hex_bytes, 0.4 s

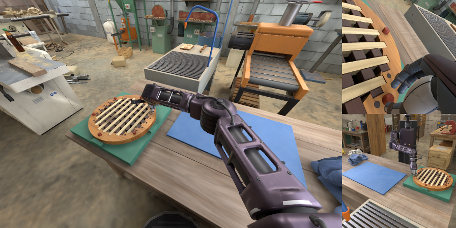R -102 451 496, -2 100 2, -7 -2 100, 21, tips 13 22 105, 20 56 106, 5 56 105, -8 34 55, -18 33 50. Base. Camera 537, 0 70 71, 100 0 0

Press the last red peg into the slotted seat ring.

8087F4859800800800E3C7FD7FE7F680179A80280479C801800800800800800800800800800
